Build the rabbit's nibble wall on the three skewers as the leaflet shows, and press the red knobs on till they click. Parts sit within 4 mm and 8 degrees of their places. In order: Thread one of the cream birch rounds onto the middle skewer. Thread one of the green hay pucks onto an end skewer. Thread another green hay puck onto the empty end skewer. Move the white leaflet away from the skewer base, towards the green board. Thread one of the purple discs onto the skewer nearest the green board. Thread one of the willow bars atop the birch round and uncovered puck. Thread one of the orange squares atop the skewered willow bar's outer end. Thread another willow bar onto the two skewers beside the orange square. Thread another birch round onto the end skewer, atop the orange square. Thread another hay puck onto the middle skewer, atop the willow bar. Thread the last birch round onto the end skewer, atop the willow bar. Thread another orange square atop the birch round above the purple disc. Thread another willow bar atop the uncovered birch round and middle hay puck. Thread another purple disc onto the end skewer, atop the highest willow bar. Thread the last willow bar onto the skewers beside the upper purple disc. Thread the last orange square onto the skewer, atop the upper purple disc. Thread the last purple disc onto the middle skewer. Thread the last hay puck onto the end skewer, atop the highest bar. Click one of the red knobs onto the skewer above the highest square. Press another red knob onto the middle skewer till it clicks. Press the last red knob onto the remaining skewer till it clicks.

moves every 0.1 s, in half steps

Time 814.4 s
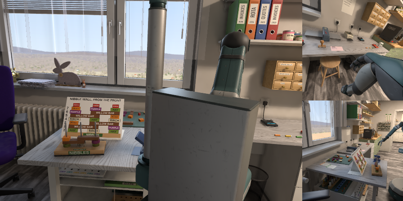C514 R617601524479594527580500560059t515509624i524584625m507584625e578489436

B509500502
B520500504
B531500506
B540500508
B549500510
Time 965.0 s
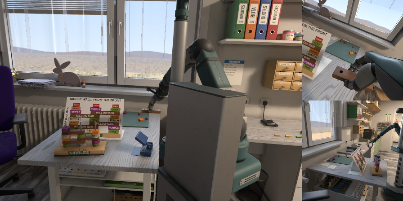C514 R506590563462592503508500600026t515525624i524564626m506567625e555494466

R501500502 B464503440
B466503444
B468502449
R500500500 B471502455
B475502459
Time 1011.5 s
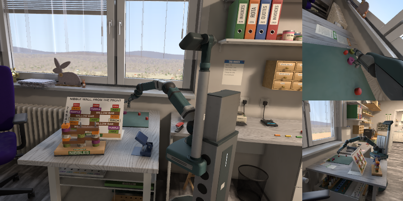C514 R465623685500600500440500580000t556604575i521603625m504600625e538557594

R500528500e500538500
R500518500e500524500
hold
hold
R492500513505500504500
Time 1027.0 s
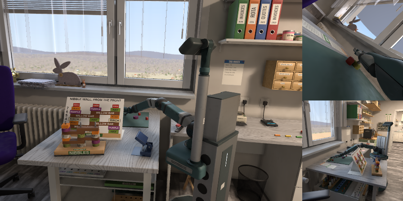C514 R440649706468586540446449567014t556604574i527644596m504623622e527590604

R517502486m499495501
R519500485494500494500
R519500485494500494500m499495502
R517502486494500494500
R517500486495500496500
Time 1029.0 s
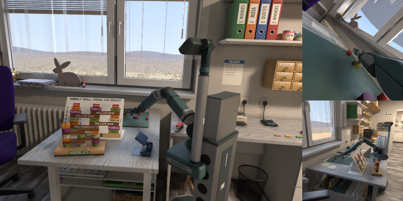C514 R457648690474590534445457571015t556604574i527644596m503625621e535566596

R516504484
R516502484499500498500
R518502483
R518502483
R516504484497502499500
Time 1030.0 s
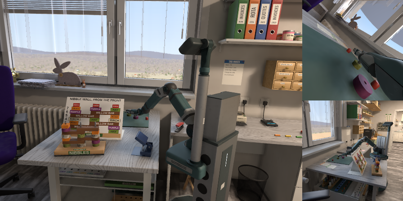C514 R466648682474590534445457572015t556604574i527644596m501625621e539558591

R514502488
R512502489
R507502493
R506502494
R503498498
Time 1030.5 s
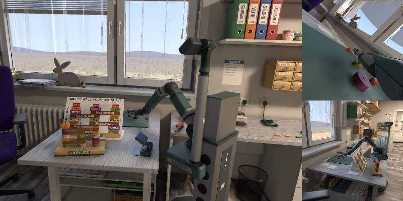C514 R468648679474590534445457572015t556604574i527644596m501624621e541556590

R500492500
R498484501m499495502
R500476500
R500470500
R500472500
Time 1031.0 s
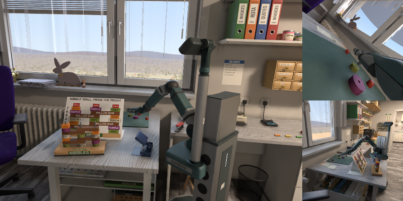C514 R468644679475591534445458572012t556604574i527644596m500619623e542554588

R498478501
R500484500
R501492502
hold
R500498500
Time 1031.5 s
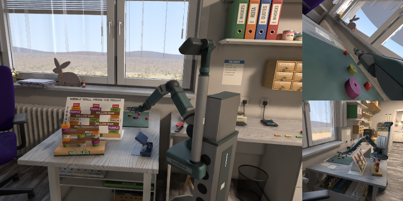C514 R468640680475591534445458572012t556604574i527644596m500619623e543553587

hold
hold
hold
Ri499497504m504491503
Ri498498503
Ri497498503m503491503
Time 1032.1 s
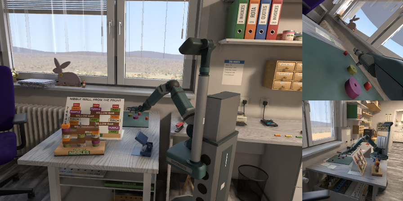C514 R468640679475591534445458572007t556604574i525642599m503611626e543552587

Ri498497504m501493501
Ri499495505
Ri499494506m500497500
Ri499495505m500497500
Ri500496504
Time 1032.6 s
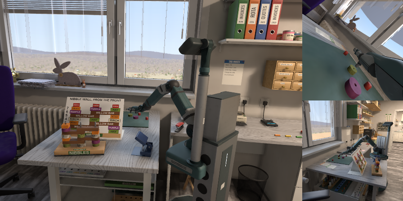C514 R468640679475591534445458572001t556604574i523635606m504604626e543552587

Ri500495505m500497499
Ri499493506
Ri499493506m500498499
Ri499493505m500499500
R497500502i500492505
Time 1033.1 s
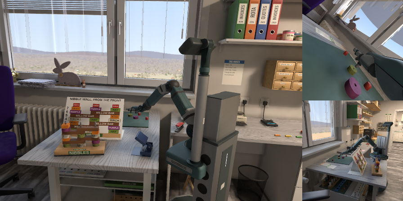C514 R468640679475591534445458572000t556604574i522623615m504601625e543552587

R486494512i500492505
R470488523501498502500i500492505
R448486540504498502500i499491504
R429488553504496502500i499491504
R418494558504496502500
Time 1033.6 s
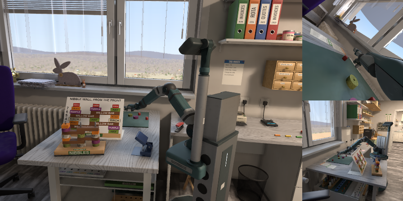C514 R456637689473590534444456570000t556604574i521609623m504601625e538559591

R416498557505496504500i500495502
R417502556506496506500i500494502
R419506555
R432510546503498505500
R448514533505498504500
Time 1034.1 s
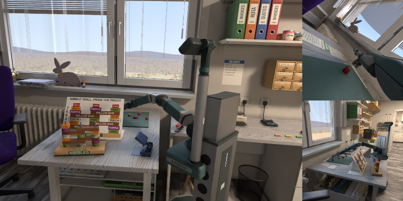C514 R436639702470588536443453568000t556604574i521603625m504601625e527582601

R467512520
R481512511
R492506506501500502500
hold
hold
R500502500
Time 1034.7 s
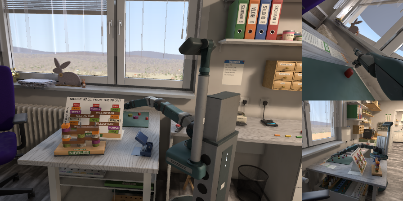C514 R433641704469588537443452567000t556604574i521603625m504601625e525591603

hold
R500500500
hold
hold
R497502502495500496500
R495504503490500492500
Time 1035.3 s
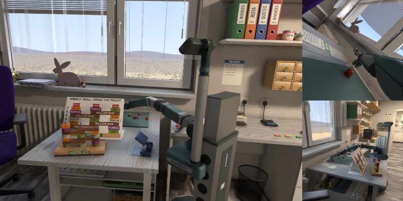C514 R432641705470589535442454568000t556604574i521603625m504601625e525592603

R497514502493500493500
R500520500
R500524500
R500526500
R500522500
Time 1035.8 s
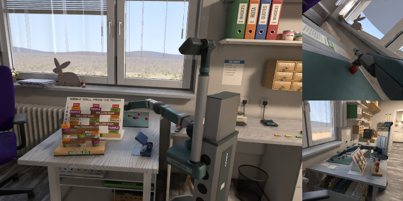C514 R432647705472590533441457569000t556604574i521603625m504601625e524598604

R500514500
R500508500
hold
R502500496499500498500i500499501
R504498495496500498500i499496501
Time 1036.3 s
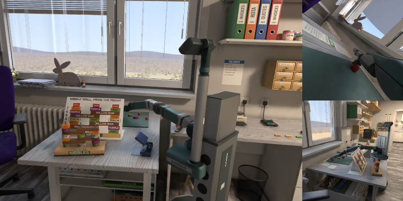C514 R432648704472590532441457569000t556604574i521604625m504601625e524598604

R506498494495500496500
R506500494495500496500i499498501
R506496494495500496500i500504499
R506496491494500494500i501504499
R508496490493500493500i501504499
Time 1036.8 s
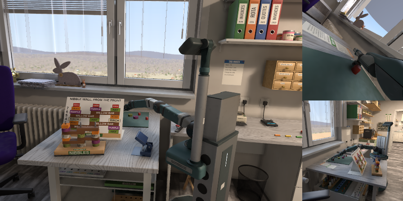C514 R434648702476593528440463571000t556604574i521601626m504601625e524596604

R509494489493500493500
R510492486490500492500
R512490485489500491500
R514490481487500487500
R517490479484500487500i500499500
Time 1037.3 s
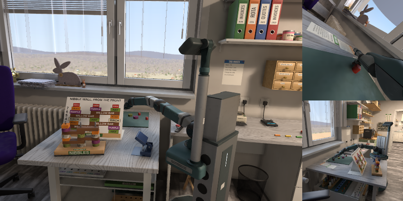C514 R437646698484597518437476574000t556604574i521603625m504601625e524593603

R519490475484500487500
R520490472487500487500
R524492467
R527496462
R530498458499500498500
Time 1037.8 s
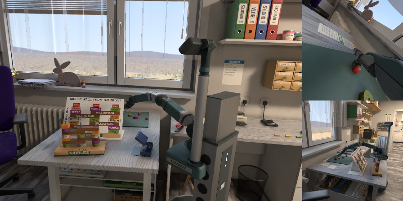C514 R444644689490599511435485575000t556604574i521602625m504601625e527581600

R531500457
R531500457
R531498457
R531500460
R529502464499500498500
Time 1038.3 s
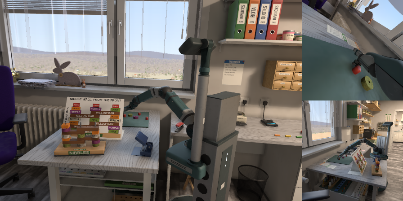C514 R452644679490599511435486575000t556604574i521602625m504601625e532565593

R521500471
R512500482
R506500491
R502498496500500500500
R498488501
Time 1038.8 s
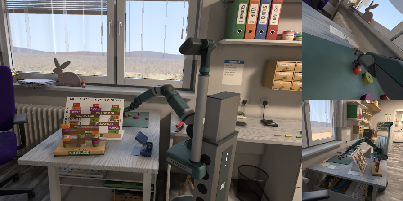C514 R454644675490599510435486575000t556604574i521602625m504601625e534561590

R496476508
R496466508
R498460504
R498454501498500497500
R498450501494500494500
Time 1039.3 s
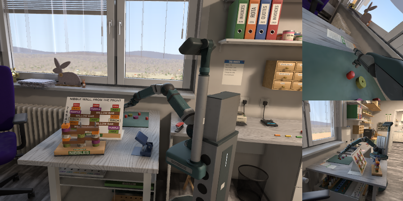C514 R453634676492599509435488575000t556604574i521602625m504601625e535560589

R499454503490500492500
R501462502488500489500
R501472502489500491500
R501482502493500493500
R500492500495500496500
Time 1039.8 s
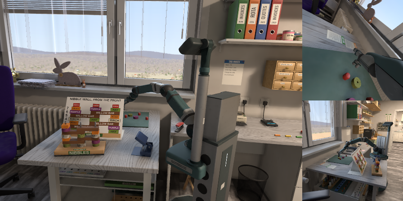C514 R454626676499600501434499575000t556604574i521602625m504601625e534562590

R500496500
R500498500499500498500
hold
hold
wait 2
Rt503498502
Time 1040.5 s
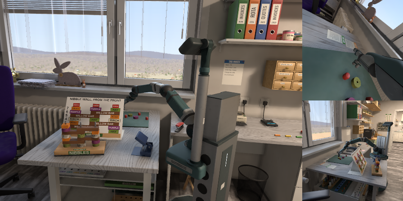C514 R454626676500600500434500575000t556604574i521602625m504601625e534562591

Rt519481511i501501500m501501500
Rt521453530i502502500m501502500
Rt500425543i502503499m502504500
Rt457410539m502504500
Rt446430522
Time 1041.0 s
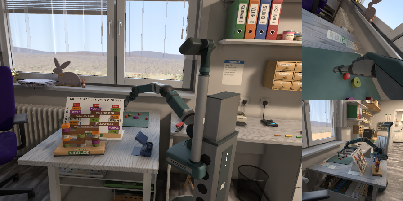C514 R454626676500600500434500575057t562531620i523603625m506605626e534562591

Rt459459505
Rt482482498
Rt490491498
R500498500t493495499
R500490500e500490500
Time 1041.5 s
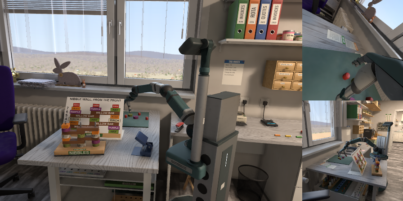C514 R454626676500600500434500575096t518489623i523602625m507606625e534562591

R500480500e500478500
R500468500e500466500
R500460500t499500500e500460500
R500450500e502454499
R500444500e502452499
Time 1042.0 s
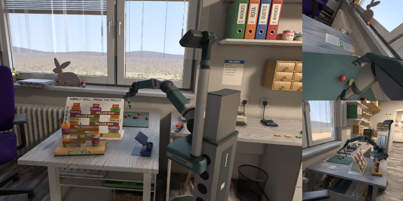C514 R454616676500600500434500575096t515488623i523602625m507606625e534554591

R500446500e502452499
R500452500e500454500
R500456500e500454500
R500452500e500454500
R500456500e500456500
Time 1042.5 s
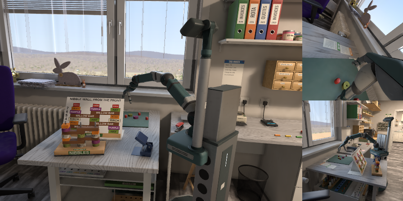C514 R454603676500600500434500575096t515488623i523602625m507606625e534542591

R500456500e500456500
R500456500e500456500
R500454500e500456500
R500458500e500456500
R500456500e500456500
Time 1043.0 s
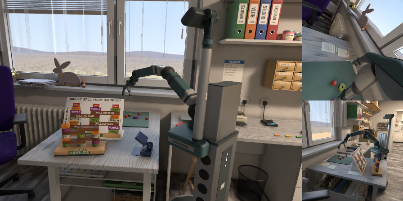C514 R454592676500600500434500575096t515488623i523602625m507606625e534530591

R500456500e500456500
R500454500e500456500
R500456500e500456500
R500458500e500456500
R500458500e500456500
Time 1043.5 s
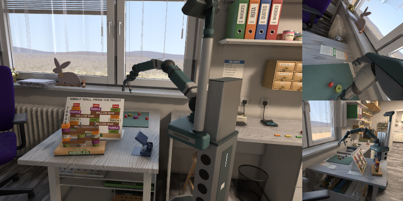C514 R454580676500600500434500575096t515488623i523602625m507606625e534519591

R500460500e500456500
R500466500e500456500
R500476500e500466500
hold
hold
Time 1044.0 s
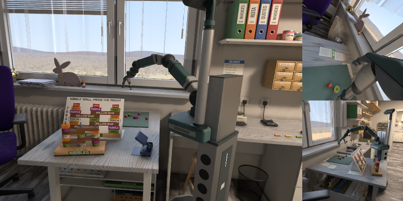C514 R454574676500600500434500575096t515488623i523603625m507606625e534510591

hold
hold
hold
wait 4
R515504504500502500500t500506501i501498500m500497500
R532512508500504500500t500517502i501489500m500488500
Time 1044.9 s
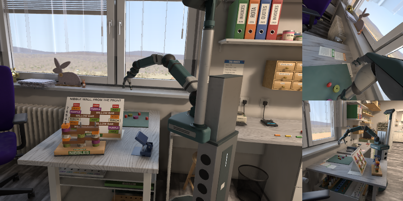C514 R456575677500600500435500576095t515491624i524600626m507604625e534510591

R546540510500506500500t500516501
R551568511500508500500t500513500m500489500
R548590511500508500500t500504500i500492499m500488500
R546594510500506500500t500504500i500496500m500495500
R539596507500506500500t500503500i500495500m500495500
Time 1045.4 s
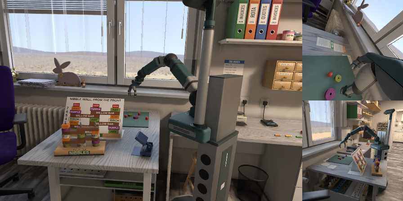C514 R467594679500600500440500580065t515507624i524587625m506587626e538508593

R536598507t500504500i500499500m500500499
R531602506500504500500t500509500i500497500m500497499
R525602505t500502500i500498500m500498500
R518602505500502500500t500498500i500499500
R515600504500502500500t500496500
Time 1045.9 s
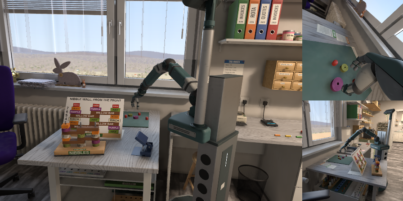C514 R474621680500600500442500581058t515511624i524584625m506585625e536517599

R509584503
R506564501
R503542501
R502526499
R500512500
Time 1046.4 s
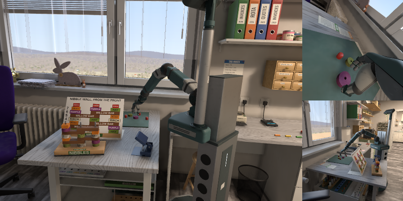C514 R475634680500600500442500582059t515510624i524584625m506584625e534525603

hold
R500500500
hold
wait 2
R500520500t500505500i500495500m500495500
R500538500
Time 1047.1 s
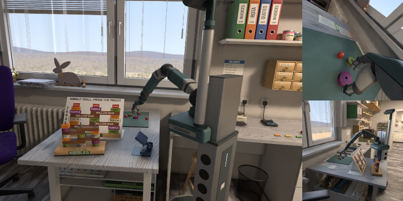C514 R475636680500600500442500582055t515512625i524582625m506582625e534526604

R502542499i500495500m500495500
R500526500t500504500i500495500m500495500
R500512500t500504500i500495500m500495500
R500504500t500504500i500495500m500495500
Rt500504500i500495500m500495500
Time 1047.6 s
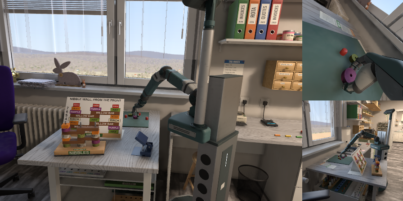C514 R475641680500600500442500582043t515517625i524575625m506575625e532530605

Rt500499500i500498500m500499500
Rt500506499i500498499m500498499
R500498500t501513498i499495499m500495498
R500492500t501518497i499493499m500493498
R500484500i499492499m500493498
R500468500t501517497i499490499m500491498
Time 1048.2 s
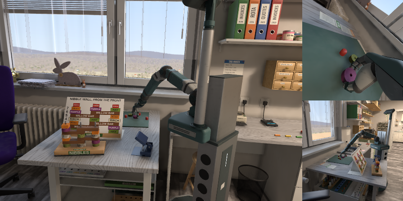C514 R475640680500600500442500582039t515519624i524574625m506574625e533529605

R500448500i499490498
R499422498
R497402492
R494390485500498500500
R493392478500496500500
